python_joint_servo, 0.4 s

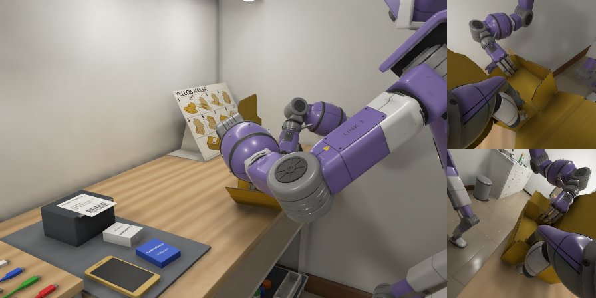R joints 56 34 -27 101 75 -91 -59, 446 -132 809, 1 -1 -100, -9 100 -1, 15, tips 16 36 123, 21 59 126, 4 74 125, -13 88 122. L joints 69 41 -47 100 84 -75 -50, 462 101 824, 1 -1 -100, 2 100 -1, 0, tips 16 -41 123, 22 -53 126, 5 -51 123, -12 -49 120. Torso joints 397. Base. Camera 84 930 1214, 48 -83 -28, -86 -50 0
right.servo_j([0.975, 0.588, -0.468, 1.759, 1.316, -1.585, -1.038])
right.gripper.move(0.015)
right.move_thumb(0.016, 0.036, 0.123)
right.move_index(0.021, 0.059, 0.126)
right.move_middle(0.004, 0.074, 0.125)
right.move_ring(-0.013, 0.088, 0.122)
left.servo_j([1.213, 0.719, -0.823, 1.751, 1.468, -1.306, -0.876])
left.gripper.move(0.000)
left.move_thumb(0.016, -0.041, 0.123)
left.move_index(0.022, -0.053, 0.126)
left.move_middle(0.005, -0.051, 0.123)
left.move_ring(-0.012, -0.049, 0.120)
torso.move(0.397)
base.move(0.000, 0.000, 0.000)

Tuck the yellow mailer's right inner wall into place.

right.servo_j([0.999, 0.581, -0.477, 1.723, 1.343, -1.610, -1.094])
right.gripper.move(0.001)
right.move_thumb(0.017, 0.041, 0.122)
right.move_index(0.020, 0.053, 0.124)
right.move_middle(0.004, 0.075, 0.125)
left.servo_j([1.204, 0.714, -0.832, 1.728, 1.465, -1.305, -0.895])
left.move_thumb(0.020, -0.074, 0.103)
left.move_index(0.019, -0.030, 0.114)
left.move_middle(0.005, -0.043, 0.119)
left.move_ring(-0.012, -0.047, 0.119)
